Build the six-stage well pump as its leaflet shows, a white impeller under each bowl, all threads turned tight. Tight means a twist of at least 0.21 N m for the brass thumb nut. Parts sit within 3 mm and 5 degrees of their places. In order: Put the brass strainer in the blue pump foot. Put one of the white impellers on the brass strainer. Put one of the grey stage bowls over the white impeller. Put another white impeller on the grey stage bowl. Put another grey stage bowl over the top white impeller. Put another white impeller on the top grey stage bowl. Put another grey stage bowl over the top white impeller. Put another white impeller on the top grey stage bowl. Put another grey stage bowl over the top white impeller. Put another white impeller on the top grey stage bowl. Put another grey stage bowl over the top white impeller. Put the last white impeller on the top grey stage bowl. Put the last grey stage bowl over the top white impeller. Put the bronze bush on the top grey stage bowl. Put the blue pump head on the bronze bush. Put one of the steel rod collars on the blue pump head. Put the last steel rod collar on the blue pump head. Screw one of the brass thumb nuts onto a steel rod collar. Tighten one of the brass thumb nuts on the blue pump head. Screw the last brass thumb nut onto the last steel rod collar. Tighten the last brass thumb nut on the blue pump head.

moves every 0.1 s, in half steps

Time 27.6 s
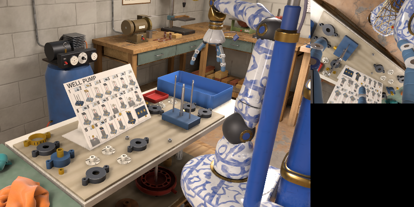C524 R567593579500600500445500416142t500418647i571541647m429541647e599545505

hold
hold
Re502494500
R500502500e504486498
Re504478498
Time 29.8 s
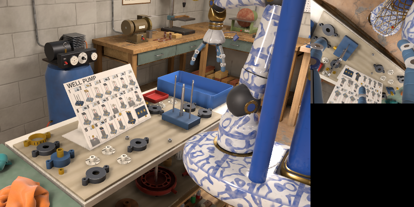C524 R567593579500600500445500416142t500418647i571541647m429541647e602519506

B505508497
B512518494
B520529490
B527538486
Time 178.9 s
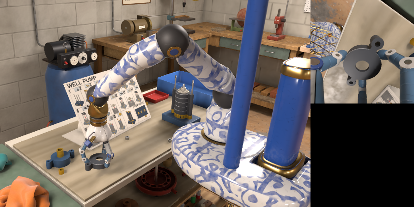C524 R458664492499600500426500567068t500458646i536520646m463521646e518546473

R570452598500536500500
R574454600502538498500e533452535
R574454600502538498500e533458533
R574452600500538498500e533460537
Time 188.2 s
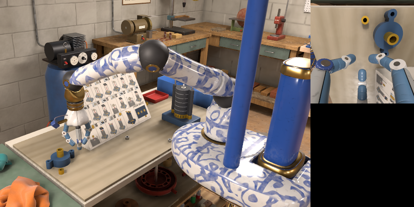C524 R434658505501600501465500594031t500477646i520512647m480512647e503563477

R427554432498480504500e466578499
R440550447498484502500
R464544469
R483538489
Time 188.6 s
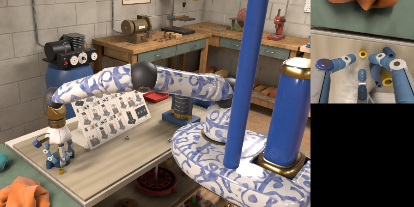C524 R422669493502600501455500589031t500477646i520512647m480512647e497578477

R494522500498498504500
R498508502
R500500502500500502500
hold
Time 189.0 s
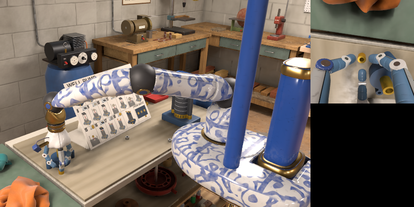C524 R422672493500600500454500589031t500477646i520512647m480512647e496580478

hold
R500510500
R502522500
R502524500
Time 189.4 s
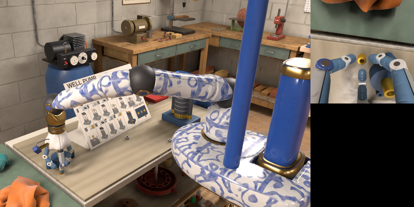C524 R422673493500600500455500589031t500477646i520512647m480512647e496581478

R500518502t500503500i498498500m502499500
R500512500t500505500i496497500m504498500
R500510500
Rt500505500i495498500m504497500
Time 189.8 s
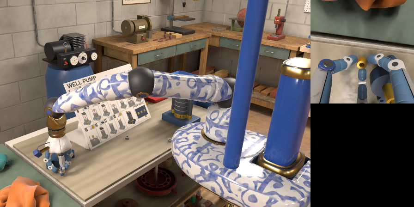C524 R422677493500600500455500589024t500481646i517509647m482510647e495582478

Rt500505500i495498500m504497500
Ri496498500m504497500
Rt500502499i497498498m503498498
R500498500t500505497i494496496m507496496
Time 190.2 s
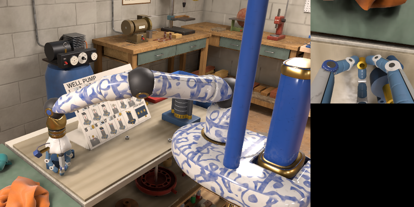C524 R422677493500600500455500589017t500484647i514508647m485508647e495583478

R500482500t500508496i490494494m511494494
R502462502t500508496
R513444511500502500500
R526436524500506500500m509494495
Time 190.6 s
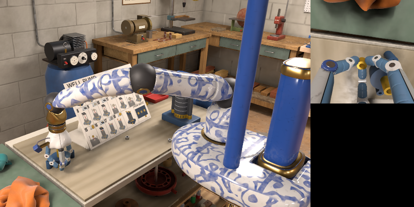C524 R423671493500600500455500589015t500485646i513507646m487508646e497578478

R548440546500514500500e527432490
R569452566500520498500e533430493
R584460577500524498500e534428501
R589462584500524498500e535430509
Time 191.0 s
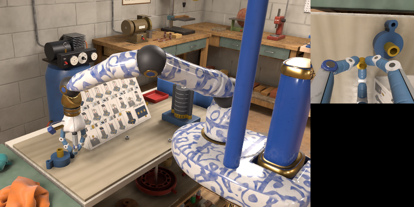C524 R435660506499600500467500594015t500485646i513507646m486508646e503562477

R591462586500524498500e535434515
R591462586500526498500e533440519
R591462586502526498500e530446521
R591462586502526498500e530450525
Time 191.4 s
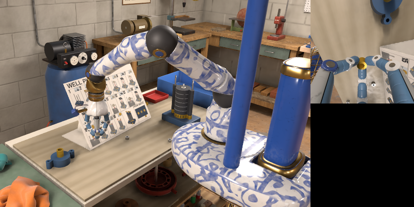C524 R454652523499600500484500599015t500485646i513507646m486508646e511549481

R591462586500526498500e530454529
R589462586500524496500
R589462586500524496500
R589462586500526498500
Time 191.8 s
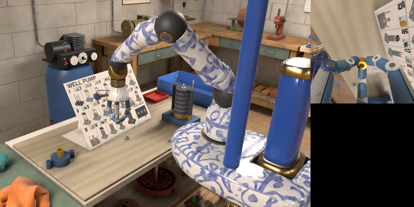C524 R472645541499600499502501600015t500485646i513507646m486508646e517539488

R591462586500526498500e523470534
R593460586502526498500
R591462586502524498500
R589462588500524498500
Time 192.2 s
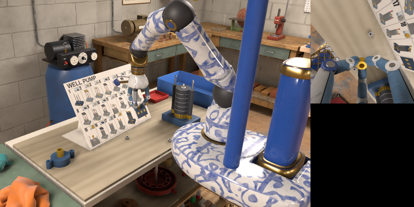C524 R491637558499600500519500598015t500485646i513507646m486508646e523532496

R589462588500526498500e510486543
R589462586500526498500m508493495e507490541
R591462584502526498500
R591460588500526498500
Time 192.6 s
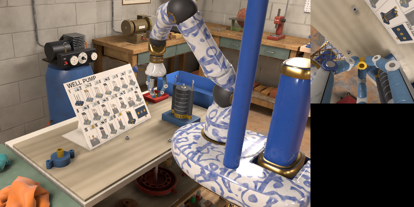C524 R509629576499600500537501593015t500485646i512507646m486507646e526529506

R591462588500524498500
R591462586500524498500i492494496
R589462584502524498500e499506560
R588462582502524498500
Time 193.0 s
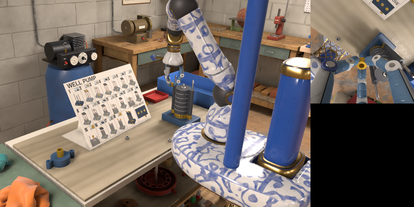C524 R526622592499600499551501586015t500485646i512507646m486507646e527529519

R578466575502522498500
R569470566500520498500
R552478549500514498500
R535486535502510498500
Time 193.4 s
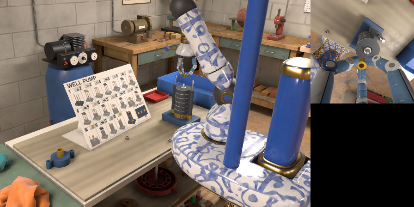C524 R542615608500600499564501577015t500484646i512507646m486507646e528531531

R519492518
R507496507
hold
hold
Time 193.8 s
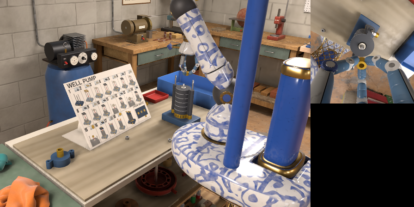C524 R545614610500600500566500575015t500484646i512507646m486507646e529531533

R496512502
R494526501
R490538503e483518513
R488544503
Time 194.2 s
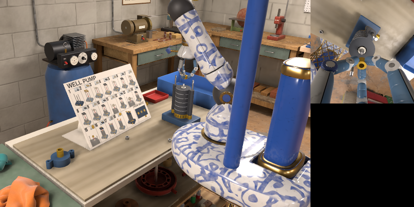C524 R543620611500600500566500575015t500484646i512507646m486507646e527533534

R492540501t500508496i493494496
R496530500
R500514500
hold
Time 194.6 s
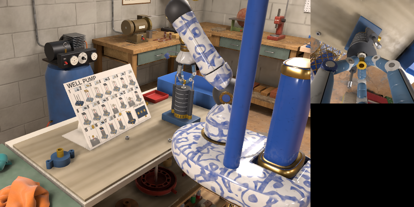C524 R542625611500600500566500575015t500484646i513507646m486507646e525535536

hold
R500500500
R500504500
R500506500
R500508500
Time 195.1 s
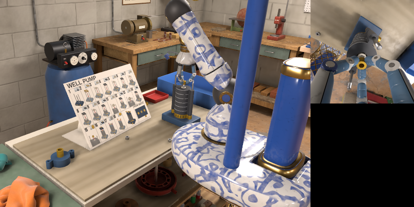C524 R542626611500600500566500575015t500484646i513507646m486507646e525536536

R500508500
R500508500
R500506500
R500504500
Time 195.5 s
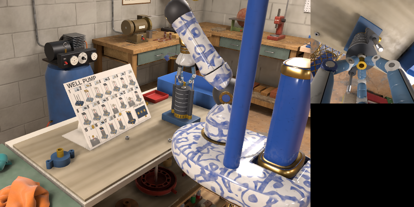C524 R542628611500600500566500575015t500484646i513507646m486507646e524536537

hold
hold
hold
R500508500
R500514500t500507497i495495497m506496497
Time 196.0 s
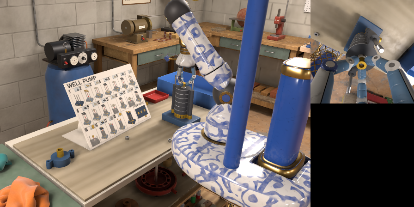C524 R542629611500600500566500575015t500484646i513507646m486507646e524536537

R500512500t500502499i498498499m502499499
R500504500t500499500i501500500m499500500
Rt500499500i501501500m499500500
Rt500498500i502501500m498501500
Rt500498500i502501500m498501500
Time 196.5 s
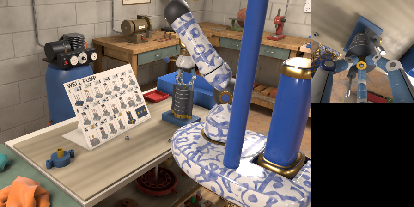C524 R542630611500600500566500575019t500482646i514508646m484508646e524537538

Rt500495500i505503500m496503500
R500500500i505503500
Rt500496500
Ri503502500
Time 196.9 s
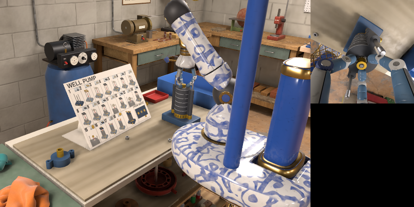C524 R542630611500600500566500575029t500477646i519511646m481511646e524537538

R500486500m499501500
R500466500t500498500i502502500m498502500
R500438500t500492500i507504500m493504500
R500418498t500487500i511507500m488507500e514480479
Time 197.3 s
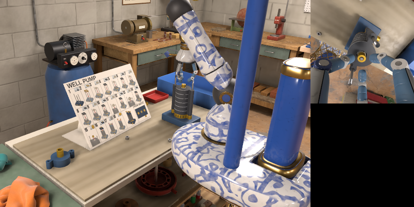C524 R542621611500600501566499575038t500472646i523513646m477513646e526534535

R491420491498498500500t500483500i515509500m485509500
R474436480498492500500t500482500i516509500m484510500
R449462462500484500500t500483500i516509500m484509500
R427484442500478500500
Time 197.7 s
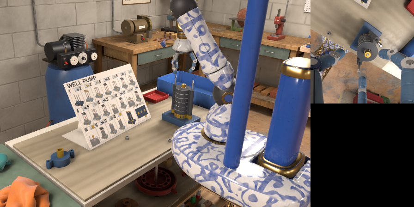C524 R537610607500600501561500579075t500454646i539522646m461523646e528530527

R410498428498472500500e498488430
R404500424498470500500e498492432
R400504421498468500500
R400510421498468500500
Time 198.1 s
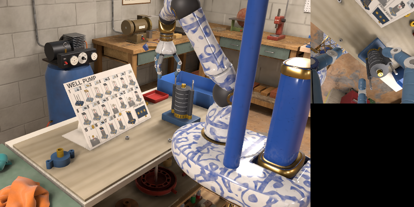C524 R515610589501600501541499591088t500448646i545526646m455526646e528528513

R400518423498468502500
R402526424498466502500
R404534424500466502500e485512459
R406542426500466500500
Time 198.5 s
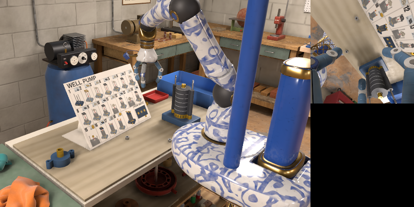C524 R495616573500600501518499598088t500448646i545526646m455526646e527529503

R408548428498466500500
R408552428498464502500
R410554428500464502500
R410554428500466502500e464532473
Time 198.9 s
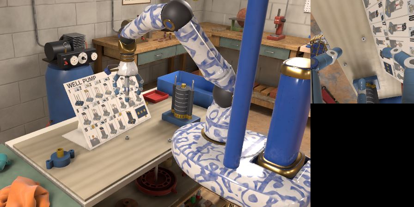C524 R476627558501600500492500600088t500448646i545526646m455526646e521534497

R409556430500466502500e460538475
R407556430500466502500e460542479
R409554430498466502500e461544483
R409554430498464504500e461546485
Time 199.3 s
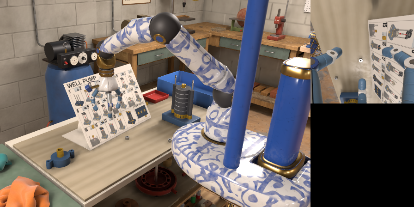C524 R457639542501600500468500595088t500448646i545526646m455526646e512543492

R409554430500464504500
R409554430500466502500
R407554430500466502500
R407554432498466502500
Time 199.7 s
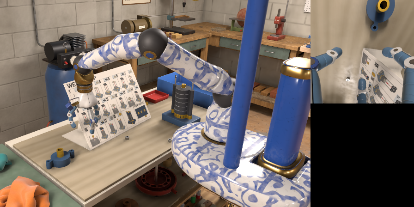C524 R438650527501600500445500584088t500448646i545526646m455526646e503554489

R409554432498466502500e458576497
R409556432500466504500
R419554439500468504500
R432550448500474502500
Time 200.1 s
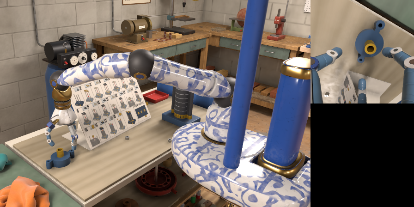C524 R423660515501600501429500571088t500448646i545526646m455526646e495571489

R454544470498484502500
R477538488498492504500
R494524500
hold
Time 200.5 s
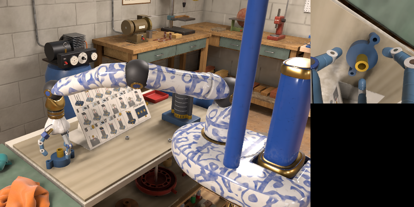C524 R417668510500600500424500565088t500448646i545526646m455526646e492580492

R500502500
R498500502500500500500
hold
hold
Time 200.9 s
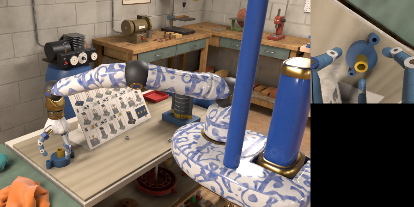C524 R416668510500600500424500565088t500448646i545526646m455526646e492581492

R502512500
R502524500
R500528500500502500500
R500524500t500503500i497498500m503499500
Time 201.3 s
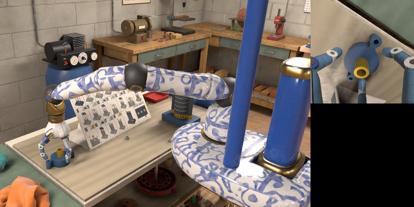C524 R416673510500600500424500565088t500448646i545526646m455526646e491583492

R500518500t500509500i492496500m508496500
R500510500t500512500i489494500m511494500
R500506500t500512500i489494500m510494500
Rt500501500i498499500m502499500
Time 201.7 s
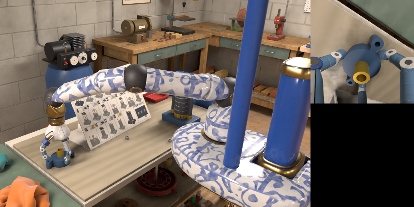C524 R417675510500600500424500566070t500456647i536521646m463522646e491584492

R500500500t500507498i493496498m509495498
Rt500514496i484490495m517489495
R500498500t500518496i480488494m522487494
R500480500m521487494
R502458502
R515434511500506500500
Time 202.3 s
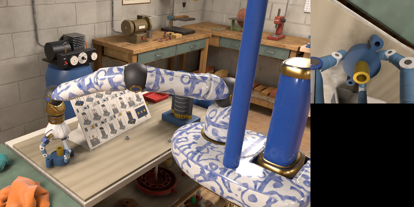C524 R416673510500600500425500566067t500458646i535520646m464522646e491582492

R534418525500514500500e524432482
R560420547500524500500
R581430565500534500500
R594438576500538500500
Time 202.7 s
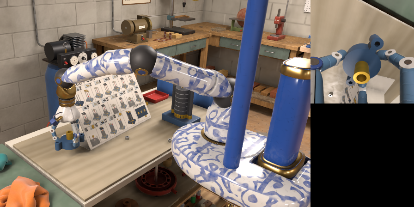C524 R427657519499600499436500577067t500458646i535520646m464522646e498565489

R598438576500540498500
R598438576500540498500m519486494e542432503
R598438578502542498500
R598440576502542496500
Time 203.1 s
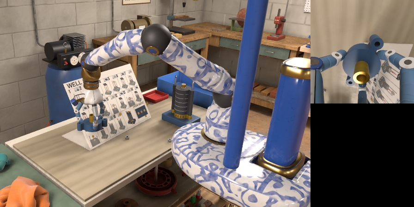C524 R445647533499600499457500590067t500458646i535520646m464521646e507549490

R600438579500542496500
R598438578500540498500
R598438578500540498500e539456519
R598440576500540498500e533464519
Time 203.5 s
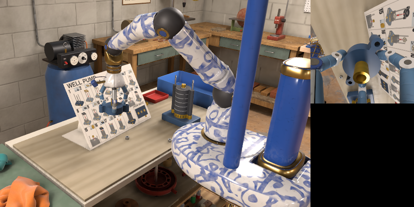C524 R467633551499600500488500599067t500457646i535520646m464521646e516538494

R598440578500542498500
R598440578500540498500
R598438578500540498500
R600440579500540498500e524480528
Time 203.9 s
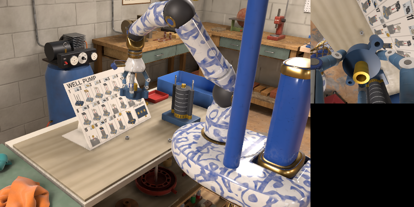C524 R487622567499600499516501599067t500457646i535520646m464521646e524531500

R602444581502540496500
R602454581502538496500
R603462583500534498500
R605470585500530498500
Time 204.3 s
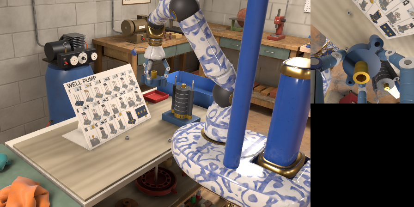C524 R508613583499600499542501591067t500457646i535520646m464521646e527528508

R605478585502528498500e499504562
R607488585502526498500e496510568
R605494583502522498500m519485494e500512576
R600496579500520500500e503514579
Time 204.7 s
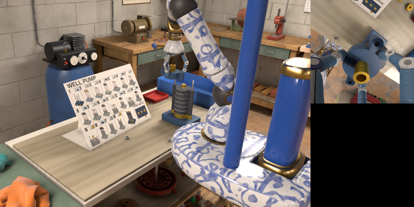C524 R529610601500600500558501582067t500457646i535520646m464521646e528529522

R589496570500518500500
R566496552502514498500
R543496534502508498500
R521496516
